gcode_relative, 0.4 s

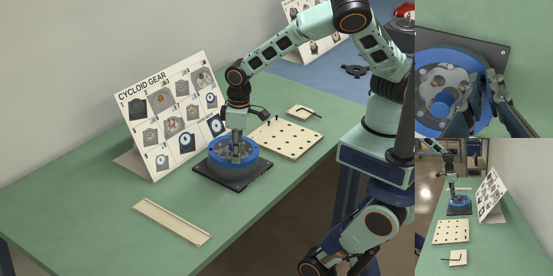R 344 327 83, -1 1 -100, -49 87 1, 9. Base. Camera -506 1442 1064, 55 -63 -55, -76 -65 0

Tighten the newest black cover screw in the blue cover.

G91 G1 X0.2 Y1.3 Z0.0 A0.0 B0.1 C-3.4 S0.0
